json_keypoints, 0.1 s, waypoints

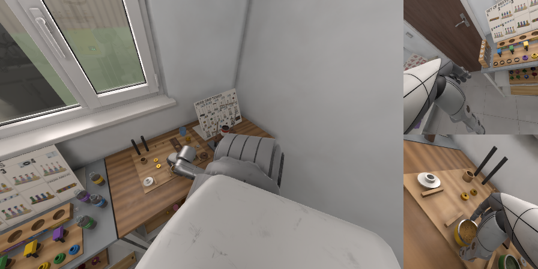R 422 -426 37, 0 0 -100, 98 -22 0, 42, tips 12 10 134, 16 90 135, 7 47 80, -11 44 71. L 451 511 372, 0 0 -100, -100 0 0, 104, tips 9 10 133, 25 -112 135, 6 -113 135, -11 -113 131. Base. Head -66 44. Camera 86 -74 774, 29 -66 -70, -91 -40 0
{"right": {"points": [422.9, -425.8, 157.1, 392.1, -419.3, 37.2, 452.6, -432.9, 37.0], "thumb": [12.0, 10.4, 133.7], "index": [16.1, 90.3, 135.4], "middle": [7.0, 46.9, 79.9], "ring": [-10.7, 43.6, 71.2]}, "left": {"points": [451.2, 510.9, 491.8, 389.4, 511.2, 371.8, 513.1, 511.1, 371.9], "thumb": [8.8, 10.0, 133.1], "index": [24.9, -112.4, 134.9], "middle": [6.5, -112.6, 135.3], "ring": [-11.3, -113.3, 131.3]}, "base": [0.0, 0.0, 0.000], "head": [-1.155, 0.769]}

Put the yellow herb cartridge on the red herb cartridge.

{"right": {"points": [422.7, -426.1, 154.0, 395.1, -420.3, 34.0, 449.7, -432.6, 33.9], "thumb": [12.0, 14.2, 133.7], "index": [16.1, 85.2, 135.4], "middle": [7.1, 47.1, 79.5], "ring": [-10.7, 43.5, 71.3]}, "left": {"points": [450.9, 510.6, 492.4, 388.9, 510.5, 372.5, 512.6, 510.5, 372.4]}, "base": [0.3, 0.6, 0.001], "head": [-1.145, 0.770]}
